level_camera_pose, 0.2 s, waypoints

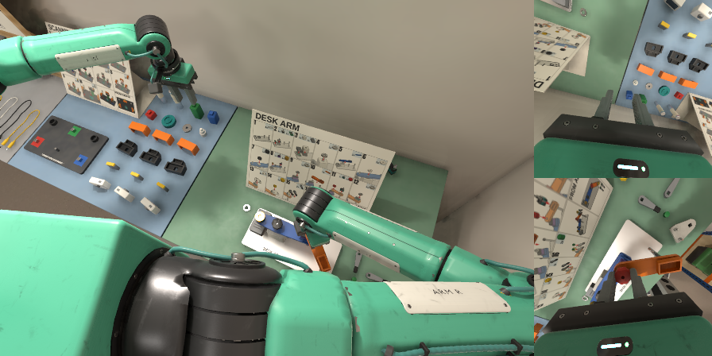R 33 809 207, 0 100 0, 29 0 -96, 26. L -310 647 572, 0 100 0, -95 0 30, 37. Base. Camera 968, -10 90 42, 99 11 0
R508702302500600500529500404026 L423662393500600500405500530037 B500500500

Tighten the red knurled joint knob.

R508702302500600500506500400023
